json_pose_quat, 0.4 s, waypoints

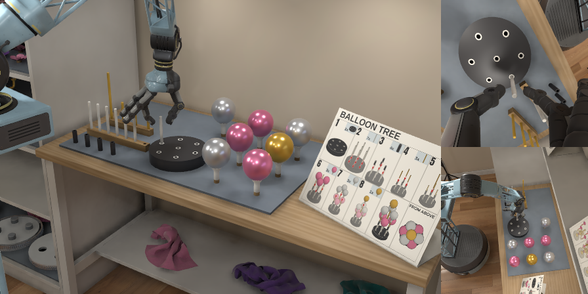R 688 69 142, -8 5 -100, -87 49 10, 35, tips 0 -31 176, 30 122 159, 0 28 178, -30 122 159. Camera -535 -1323 910, 67 61 -43, 68 -74 0
{"arm": {"position": [0.688, 0.069, 0.142], "rotation": [0.021, 0.503, -0.863, -0.043], "gripper": 0.035, "thumb": [0.000, -0.031, 0.176], "index": [0.030, 0.122, 0.159], "middle": [0.000, 0.028, 0.178], "ring": [-0.030, 0.122, 0.159]}}

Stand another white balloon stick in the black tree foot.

{"arm": {"position": [0.688, 0.069, 0.152], "gripper": 0.036, "index": [0.030, 0.124, 0.158], "ring": [-0.030, 0.124, 0.158]}}
